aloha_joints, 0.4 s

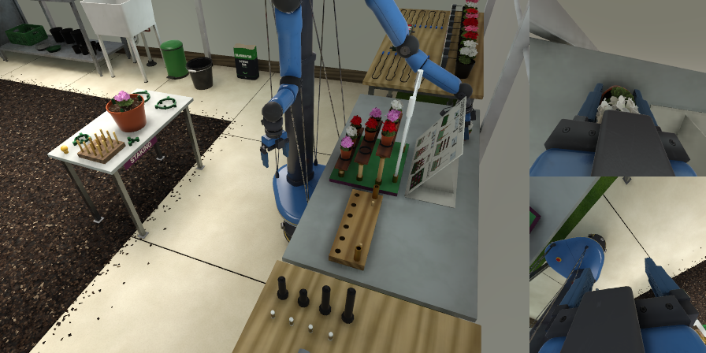R joints 52 -8 114 0 -105 -52, 266 -451 165, 0 0 -100, 0 -100 0, 94. L joints 24 31 34 -2 -48 8, 586 445 32, 26 14 -95, 50 -87 1, 53. Torso joints 778. Base. Camera 1221 -1117 1097, -63 40 -66, 59 80 -8
[0.414, 0.541, 0.590, -0.038, -0.831, 0.134, 0.56, 0.902, -0.148, 1.983, 0.000, -1.835, -0.902, 1.00, 0.778, 0.000, 0.000, 0.000]

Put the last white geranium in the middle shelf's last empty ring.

[0.415, 0.507, 0.681, -0.032, -0.887, 0.119, 0.51, 0.903, -0.148, 1.983, 0.000, -1.835, -0.903, 1.00, 0.778, 0.000, 0.000, 0.000]
